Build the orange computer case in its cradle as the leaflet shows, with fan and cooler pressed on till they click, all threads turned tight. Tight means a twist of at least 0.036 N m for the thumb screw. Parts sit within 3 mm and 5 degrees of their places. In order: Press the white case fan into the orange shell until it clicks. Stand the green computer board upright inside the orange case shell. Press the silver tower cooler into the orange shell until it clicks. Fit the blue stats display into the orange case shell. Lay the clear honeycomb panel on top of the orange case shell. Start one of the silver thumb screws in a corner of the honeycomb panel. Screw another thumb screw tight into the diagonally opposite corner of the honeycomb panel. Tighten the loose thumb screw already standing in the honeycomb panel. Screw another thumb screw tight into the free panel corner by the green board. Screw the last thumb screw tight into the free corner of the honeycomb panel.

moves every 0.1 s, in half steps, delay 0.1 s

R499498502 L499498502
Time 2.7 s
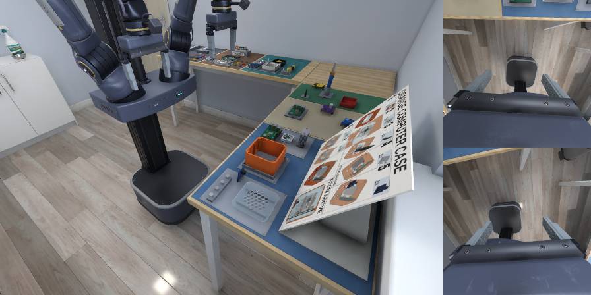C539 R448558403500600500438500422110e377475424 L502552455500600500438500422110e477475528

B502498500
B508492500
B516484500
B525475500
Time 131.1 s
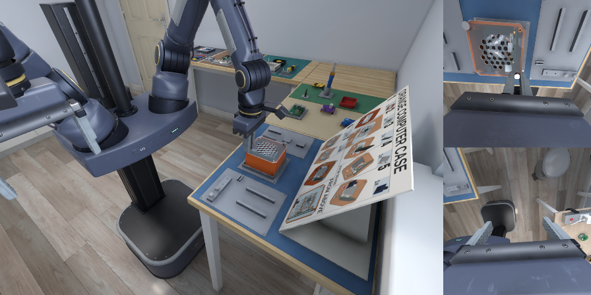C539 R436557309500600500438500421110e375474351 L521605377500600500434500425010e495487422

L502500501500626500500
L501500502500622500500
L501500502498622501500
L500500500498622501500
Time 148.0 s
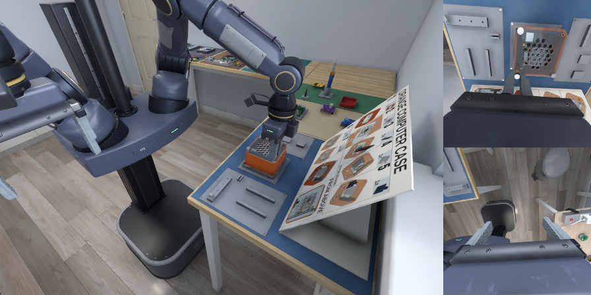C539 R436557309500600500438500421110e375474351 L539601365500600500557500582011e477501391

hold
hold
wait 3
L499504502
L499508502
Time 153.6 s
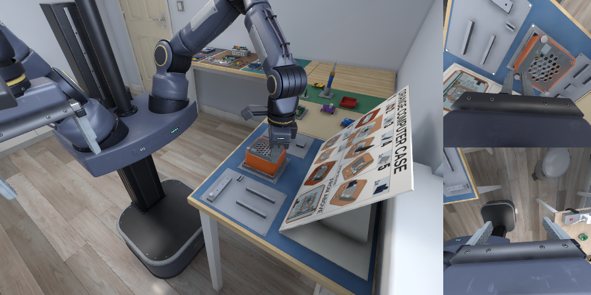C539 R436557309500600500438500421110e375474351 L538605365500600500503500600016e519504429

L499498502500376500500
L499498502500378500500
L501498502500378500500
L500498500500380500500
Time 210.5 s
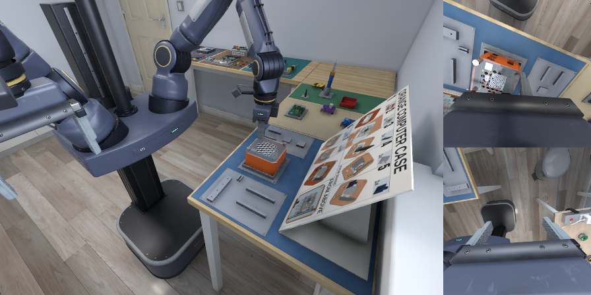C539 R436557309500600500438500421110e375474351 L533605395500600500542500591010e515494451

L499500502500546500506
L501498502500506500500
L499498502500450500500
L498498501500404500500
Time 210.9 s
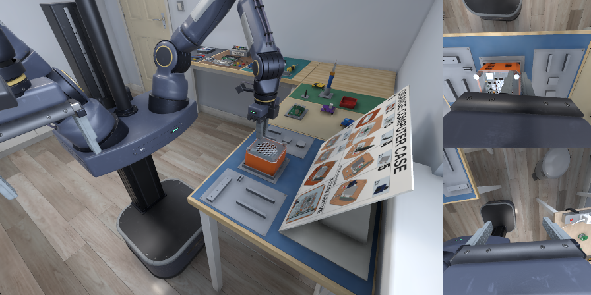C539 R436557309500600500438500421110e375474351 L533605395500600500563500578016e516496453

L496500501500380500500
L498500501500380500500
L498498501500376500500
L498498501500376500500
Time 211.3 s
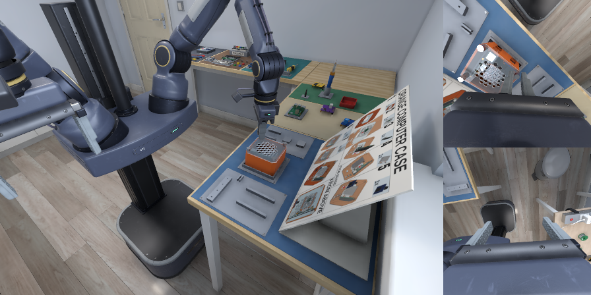C539 R436557309500600500438500421110e375474351 L533605395500600500485500599016e513493449

L499498502500380500500
L499498502500378500500
L498498501500376500500
L500500500500378500500
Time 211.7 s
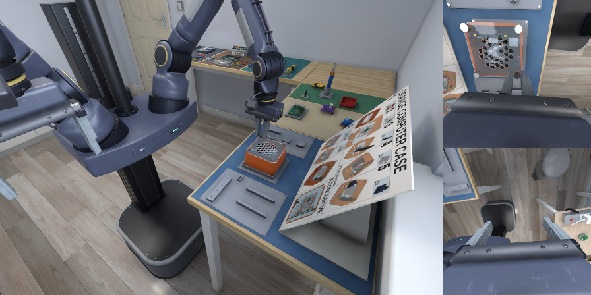C539 R436557309500600500438500421110e375474351 L533605395500600500415500553016e509490444

L499500502500378500500
L499498502500378500500
L498498501500376500500
L498498501500378500500
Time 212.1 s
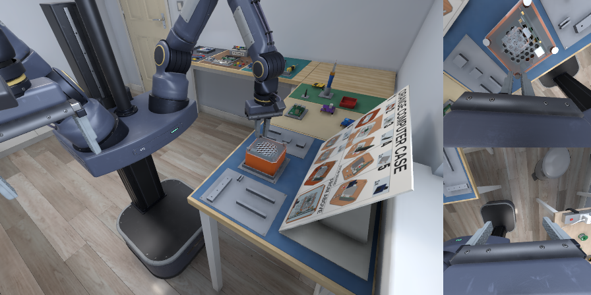C539 R436557309500600500438500421110e375474351 L533605395500600500405500469016e505487438

L498500501500380500500
L499500502500380500500e472492460
L499500502500380500500
L498498501500380500500
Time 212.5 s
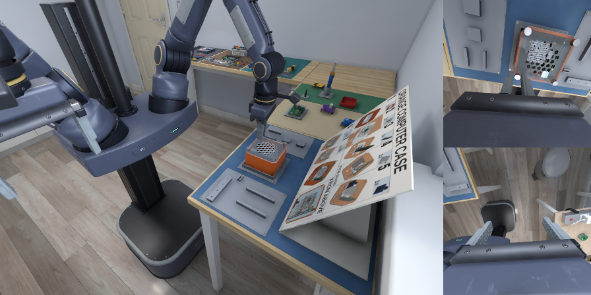C539 R436557309500600500438500421110e375474351 L533605395500600500461500408016e499485431

L500498500500378500500
L501498502500378500500
L499500502500380500500
L499500502500376500500
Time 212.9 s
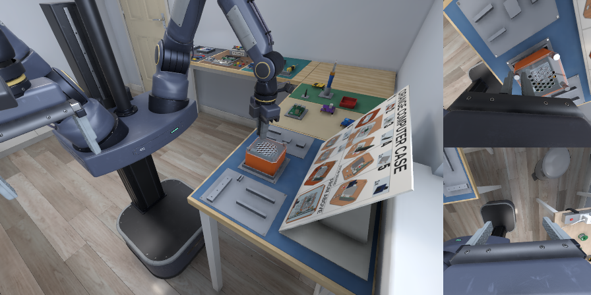C539 R436557309500600500438500421110e375474351 L533605395500600500545500410016e494485423

L498498501500378500500
L498498501500380500500
L499498502500380500500
L499500502500380500500
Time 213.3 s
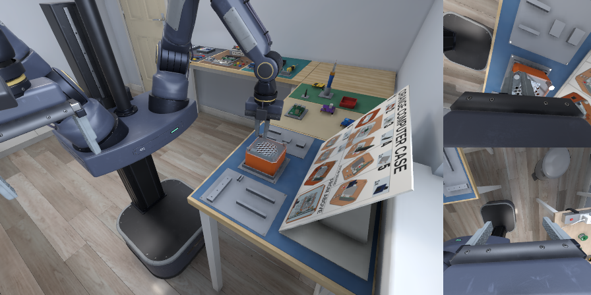C539 R436557309500600500438500421110e375474351 L533605395500600500597500476016e487486415

L499500502500378500500
L499500502500378500500
L501498502500378500500
L500498500500384500491
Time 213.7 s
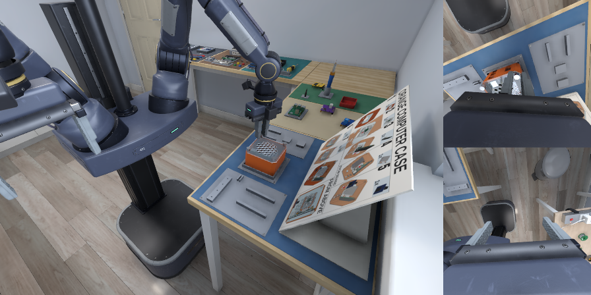C539 R436557309500600500438500421110e375474351 L533605395500600500581500559016e481489406

L500500500500420500500
L499500502500454500500
L499498502500482500500
hold
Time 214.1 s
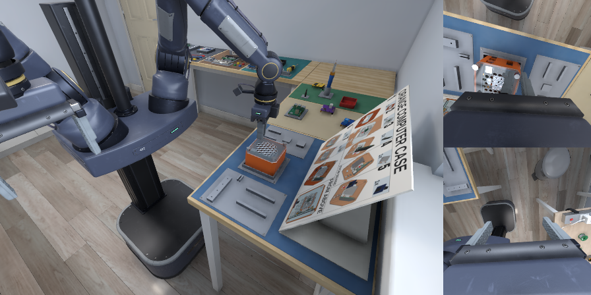C539 R436557309500600500438500421110e375474351 L533605395500600500542500591014e476493399

hold
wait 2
L499500502500518500490
L499500502500540500500
L499500502500576500500
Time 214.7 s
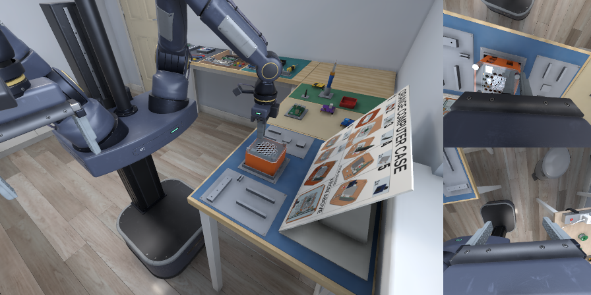C539 R436557309500600500438500421110e375474351 L533605395500600500546500589010e476492399

L499500502500604500500
L499500502500622500500
L501500502500622500500
L501500502500626500500
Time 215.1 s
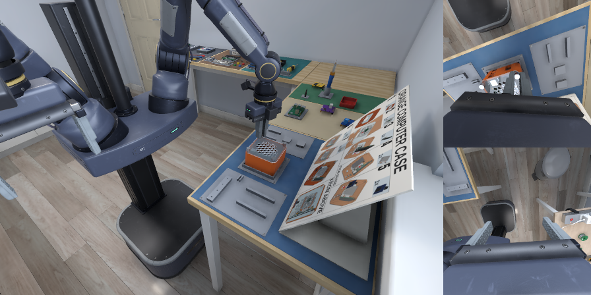C539 R436557309500600500438500421110e375474351 L533605395500600500590500543010e481489406

L501500502500624500500
L501500502498622501500
L501500504498622501500
L501500504500622500500
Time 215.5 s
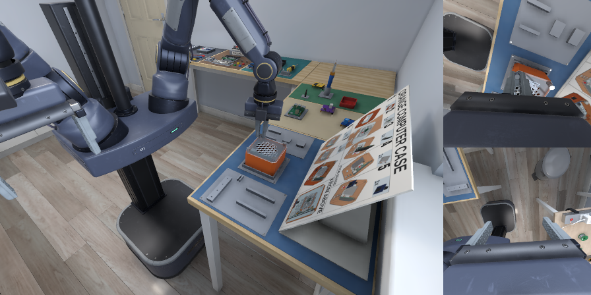C539 R436557309500600500438500421110e375474351 L533605395500600500590500457010e488486416

L501500504500622500500
L501500502500624500500
L501500502500622500500
L501500502500626500500
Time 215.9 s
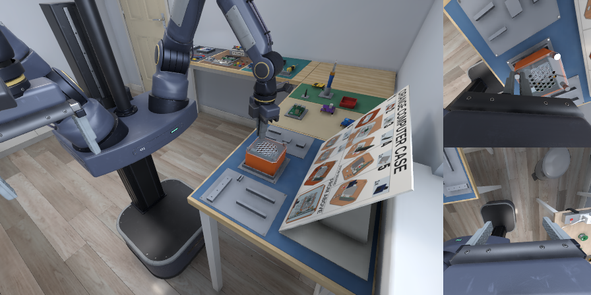C539 R436557309500600500438500421110e375474351 L533605395500600500526500403010e494485424

L502500501500624500500
L502500501500624500500
L502500501500622500500
L501500502499624498500
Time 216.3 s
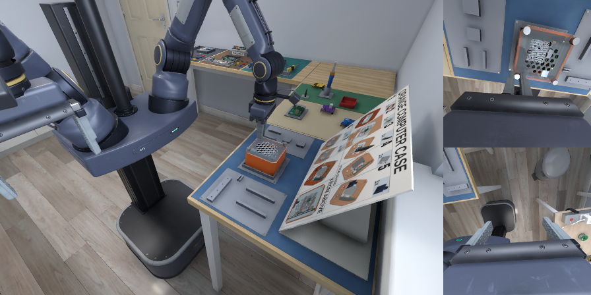C539 R436557309500600500438500421110e375474351 L533605395499600500442500419010e500485432

L501500502498622499500
L501500502498624501500
L500500500500626500500
L500500500500624500500
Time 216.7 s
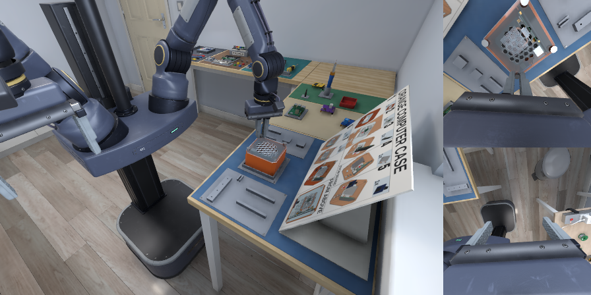C539 R436557309500600500438500421110e375474351 L533605395500600500400500493010e505487439

L500500500500622500500
L501500502500622500500
L501500502500624500500
L501500502500622500500
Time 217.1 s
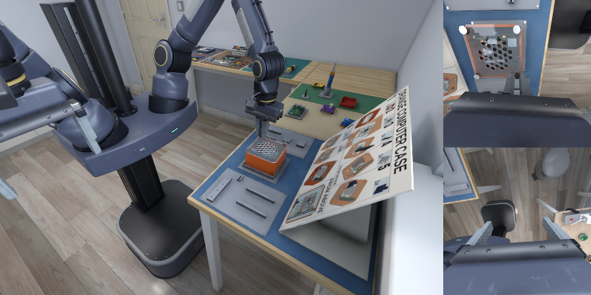C539 R436557309500600500438500421110e375474351 L533605395500600500431500573010e510490445

L499500502500622500500
L499500502500624500500
L499500502500622500500
L499500502500608500500
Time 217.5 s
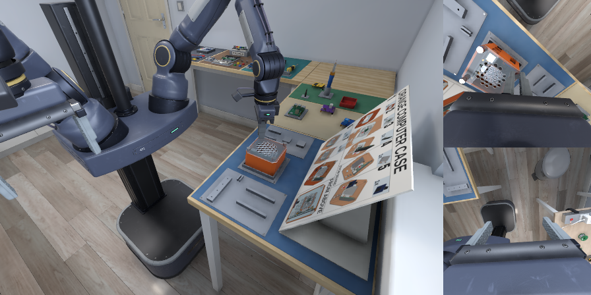C539 R436557309500600500438500421110e375474351 L533605395500600500512500599010e514493450

L499500502500588500510
L499500502500550500506
L499500502500506500500
L499500502500448500500
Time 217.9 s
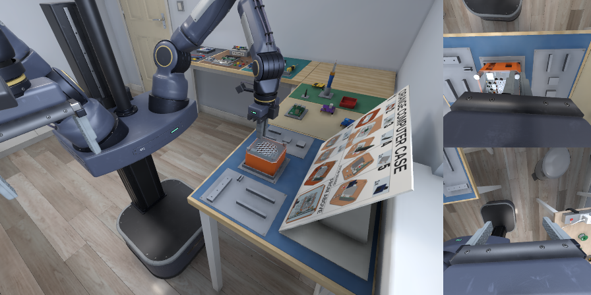C539 R436557309500600500438500421110e375474351 L533605395500600500566500575013e517496453

L498498501500404500500
L498498501500382500500
L498498501500380500500
L498498501500378500500
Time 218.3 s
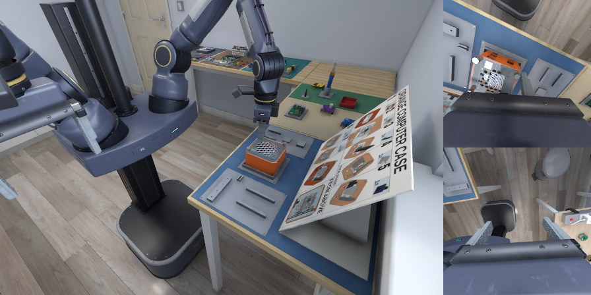C539 R436557309500600500438500421110e375474351 L533605395500600500517500598016e514494450

L498498501500378500500
L499498502500378500500
L499500502500378500500
L498500501500378500500
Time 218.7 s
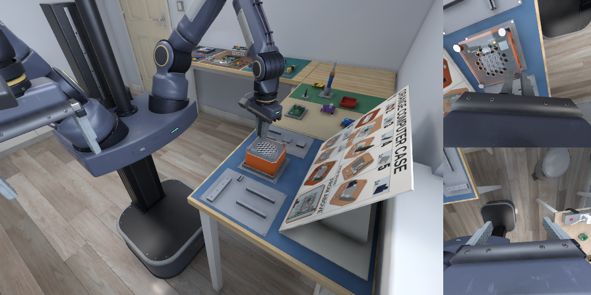C539 R436557309500600500438500421110e375474351 L533605395500600500437500577016e510490445

L498498501500378500500
L498498501500378500500
L499498502500378500500
L499500502500378500500
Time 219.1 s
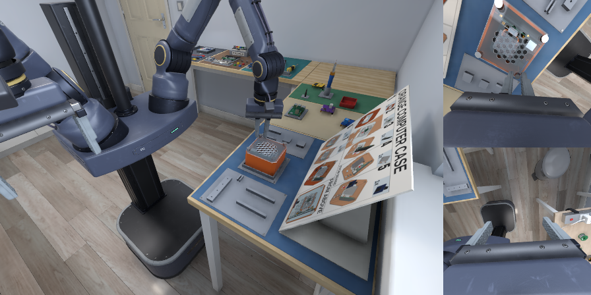C539 R436557309500600500438500421110e375474351 L533605395500600500400500502016e506488440

L500498500500378500500
L500498500500380500500
L499498502500378500500
L499500502500378500500
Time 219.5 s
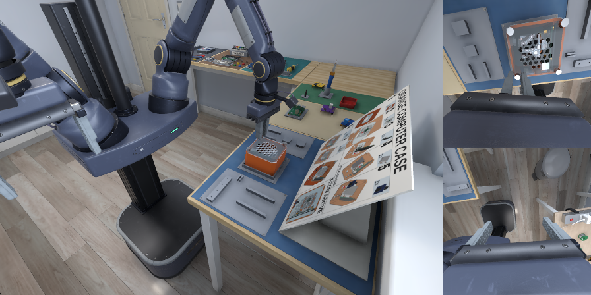C539 R436557309500600500438500421110e375474351 L533605395500600500434500425016e501486433

L498500501500380500500
L498500501500380500500
L499498502500380500500
L499498502500380500500e468502457
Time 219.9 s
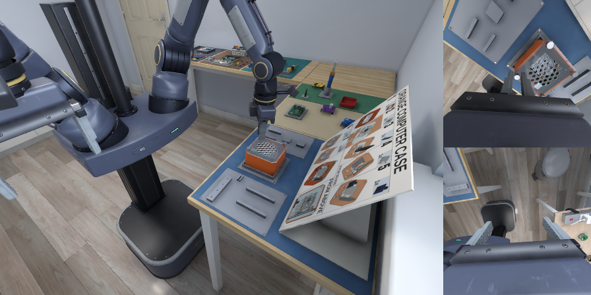C539 R436557309500600500438500421110e375474351 L533605395500600500515500401016e496485426

L498498501500380500500
L498500501500380500500
L501500502500378500500
L501500502500380500500
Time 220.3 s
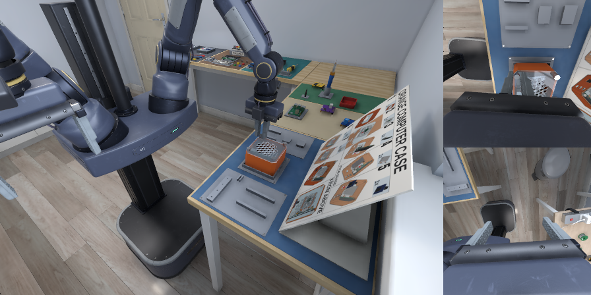C539 R436557309500600500438500421110e375474351 L533605395500600500584500446016e489485417

L499498502500378500500
L499498502499380498500
L499500502500380500500
L498500501500378500500
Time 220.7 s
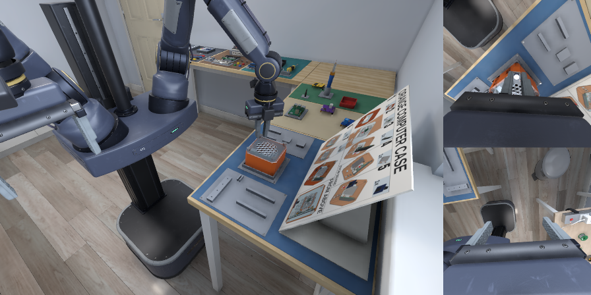C539 R436557309500600500438500421110e375474351 L533605395500600500596500529016e483488409

L500498500500386500491
L498498501500418500500
L499500502500454500500
L499500502500482500500
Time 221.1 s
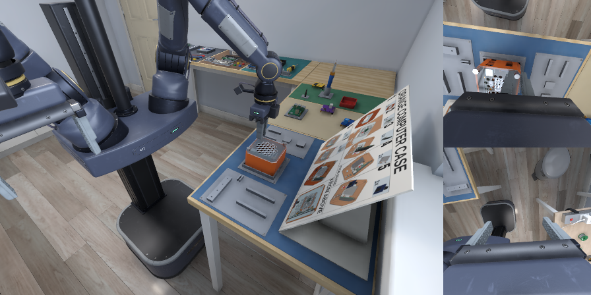C539 R436557309500600500438500421110e375474351 L533605395500600500549500587016e477492400

hold
hold
hold
hold
L499500502500518500500
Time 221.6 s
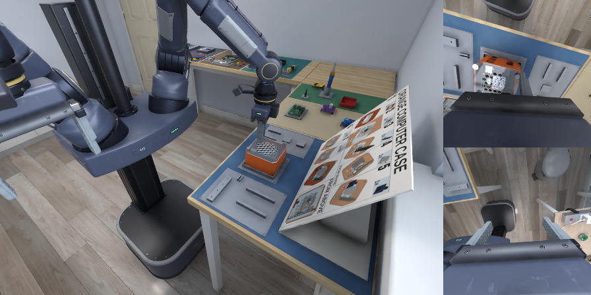C539 R436557309500600500438500421110e375474351 L533605395500600500542500591010e476493399

L499500502500540500500
L499500502500574500500
L499500504500602500500
L501500502500616500500
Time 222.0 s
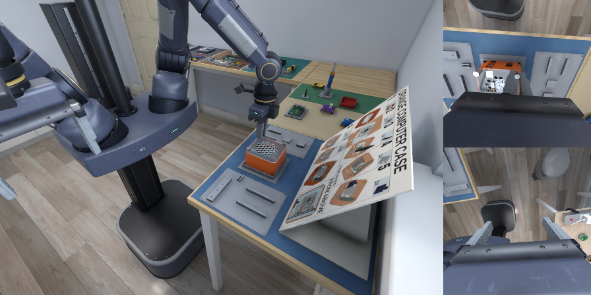C539 R436557309500600500438500421110e375474351 L533605395500600500565500576010e478491402

L501500502500620500500
L501500502500622500500
L501500502498622501500
L501500504498618501500
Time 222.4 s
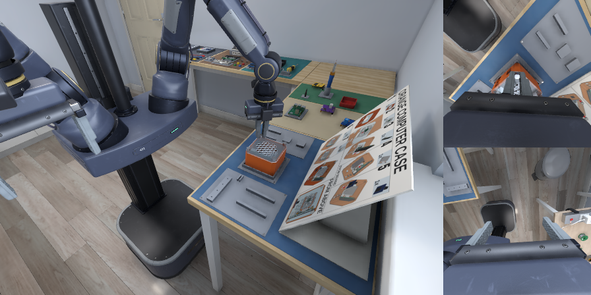C539 R436557309500600500438500421110e375474351 L533605395500600501600500501010e484487411

L501500504498622501500
L501500504500622500500
L501500502500622500500
L501500502500622500500
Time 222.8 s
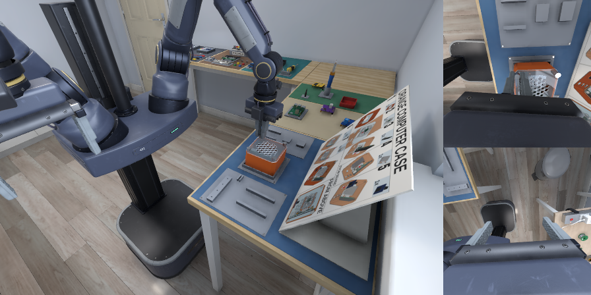C539 R436557309500600500438500421110e375474351 L533605395500600500567500426010e491485420

L501500502500620500500
L501500502500620500500
L502500501500622500500
L502500501499620498500
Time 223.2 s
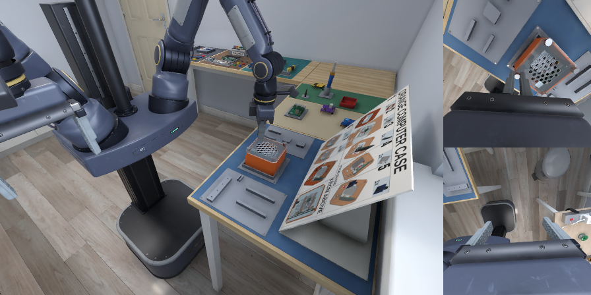C539 R436557309500600500438500421110e375474351 L533605395500600500488500401010e497485428

L502500501499620498500
L501500502500618500500
L501500502500620500500
L501500502500620500500
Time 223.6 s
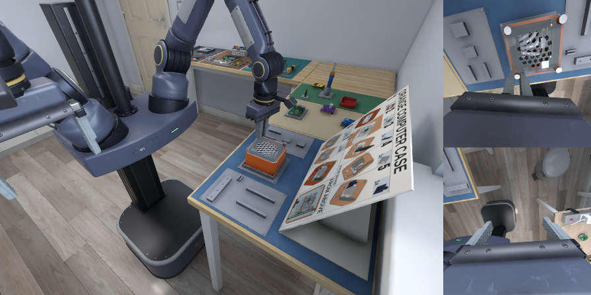C539 R436557309500600500438500421110e375474351 L533605395500600500417500444011e502486435

L501500502498620501500
L501500502498620501500
L501500502500620500500
L500500500499622498500
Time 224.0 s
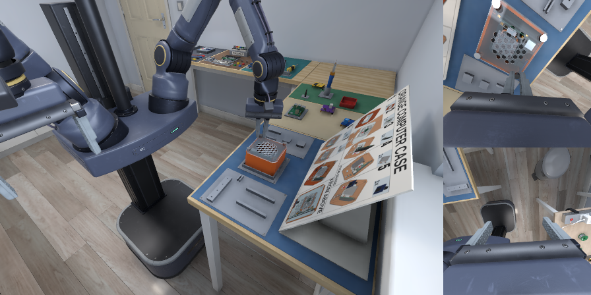C539 R436557309500600500438500421110e375474351 L533605395499600500403499525011e507488441

L500500500500620500500
L501500502500620500500
L501500502500620500500
L499500502498608501500
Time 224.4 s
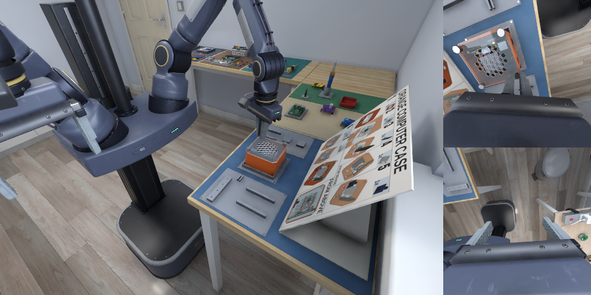C539 R436557309500600500438500421110e375474351 L533605395500600500456499590011e511491446

L499500502500590500500
L499500502500568500500
L499500502500552500500
L497500503500536500500
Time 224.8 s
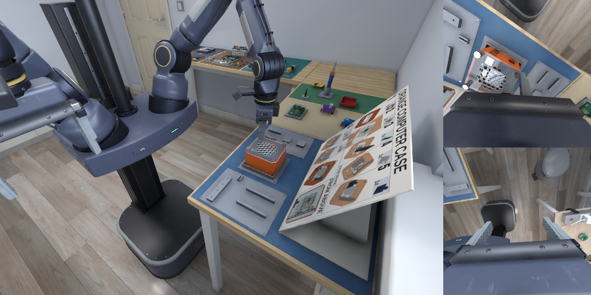C539 R436557309500600500438500421110e375474351 L533605395500600500520500598011e514494450

L497500503500528500500
L497500503500520500500
L499500502500516500500
L499500502500512500500
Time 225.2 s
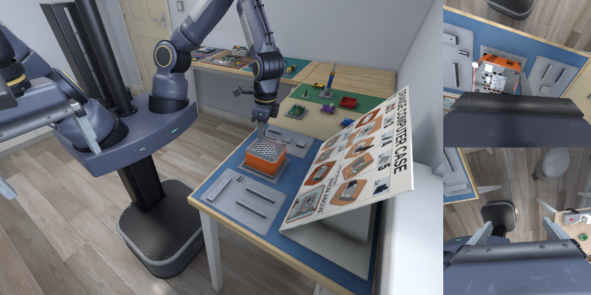C539 R436557309500600500438500421110e375474351 L533605395500600500540500592010e515495452

L499500502500510500500
L499500502500506500500
hold
hold
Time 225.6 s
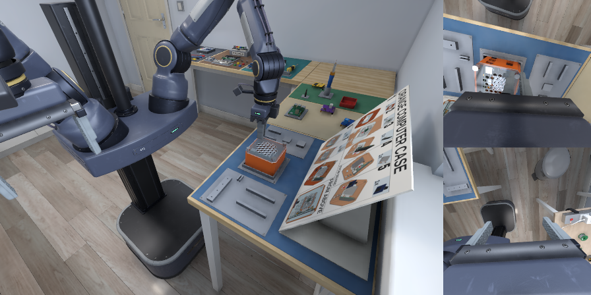C539 R436557309500600500438500421110e375474351 L533605395500600500547500588011e516495452

L499500502500514500500
L499500502500526500500
L499500502500530500500
L499500502500528500500
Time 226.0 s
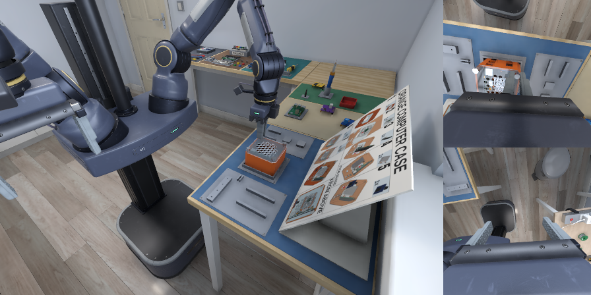C539 R436557309500600500438500421110e375474351 L533605395500600500554500584011e516495453

L499500502500522500500
L501500502500518500500
hold
hold
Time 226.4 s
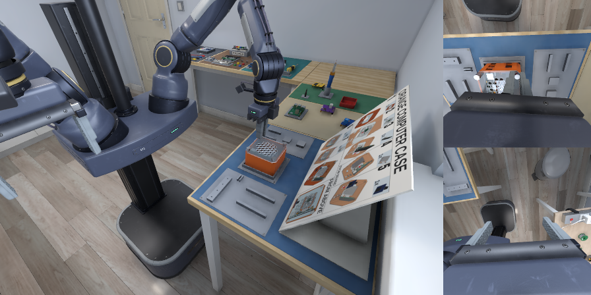C539 R436557309500600500438500421110e375474351 L533605395500600500567500574011e517496453

hold
L501500502500500500510
L501500502500500500507
hold
hold
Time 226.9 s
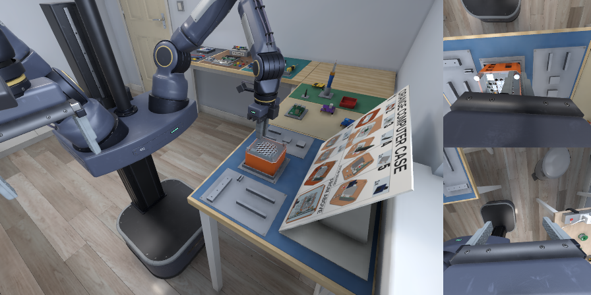C539 R436557309500600500438500421110e375474351 L533605395499600500568500573020e517496454

L498498501
hold
hold
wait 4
L498476501500500500532
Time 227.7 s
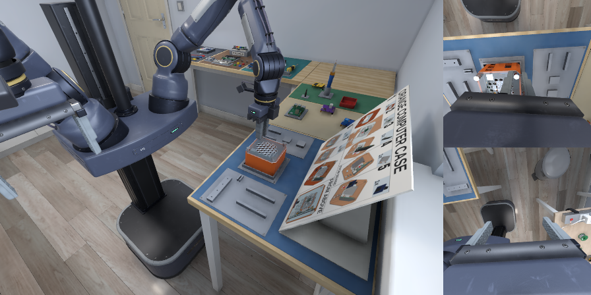C539 R436557309500600500438500421110e375474351 L533605395500600500568500573018e517496453

L498450501500500500540
L503418495499500498540
L507404488500500500540
L518402470500500500540
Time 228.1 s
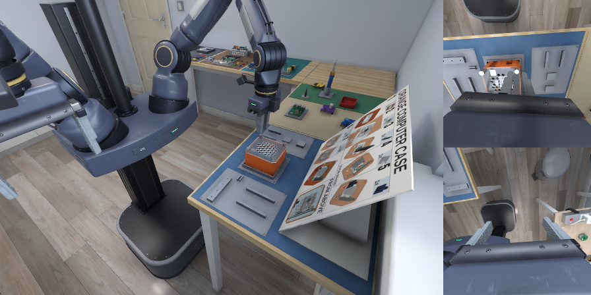C539 R436557309500600500438500421110e375474351 L534596395500600500568500573023e513493456

L527416457500500500540
L527438457500500500540
L516462470500500500540
L508480485500500500529
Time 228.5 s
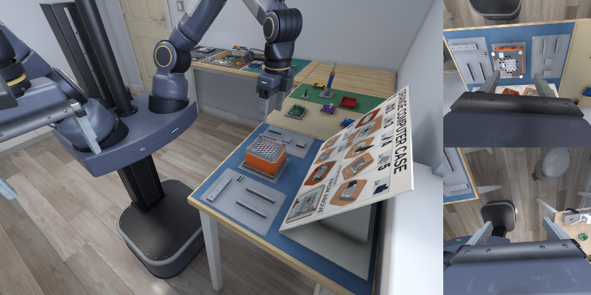C539 R436557309500600500438500421110e375474351 L538579387500600500568500573081e511490455

hold
hold
L499500502
hold
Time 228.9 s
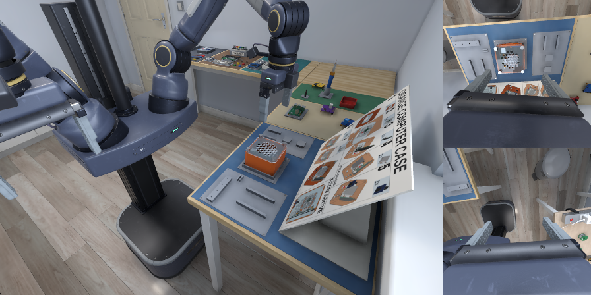C539 R436557309500600500438500421110e375474351 L539577385500600500568500573110e511491453

hold
hold
hold
hold
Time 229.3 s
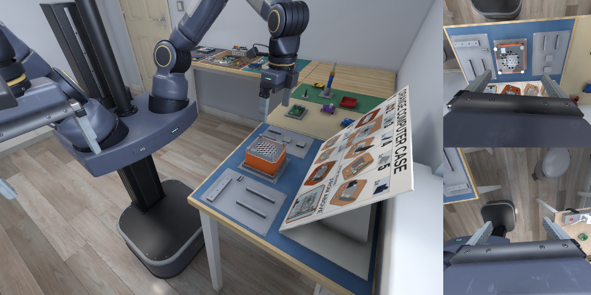C539 R436557309500600500438500421110e375474351 L539577385500600500568500573110e511491453

hold
hold
hold
hold
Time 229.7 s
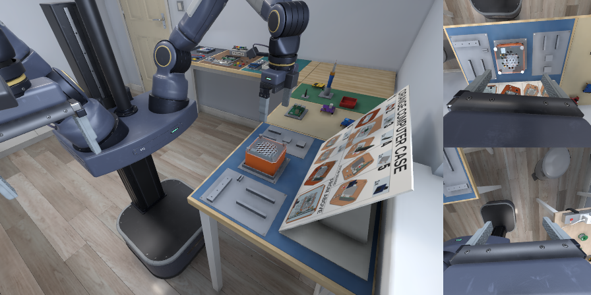C539 R436557309500600500438500421110e375474351 L539577385500600500568500573110e511491453

done
